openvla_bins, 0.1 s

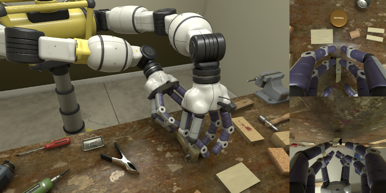R 152 105 783, 44 85 -29, 84 -28 46, 56, tips 29 -40 234, 29 41 235, -29 40 235, -29 -41 235. L 214 176 666, 9 95 30, -92 20 -33, 16, tips 29 23 232, 29 -18 232, -29 -18 232, -29 18 231. Camera 1534, 4 -81 -58

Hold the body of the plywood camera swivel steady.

128 128 128 128 128 128 71 128 128 128 128 128 128 128 128 128 128 128 128 127 128 128 128 128 128 38 128 128 128 128 128 128 128 128 128 128 128 128
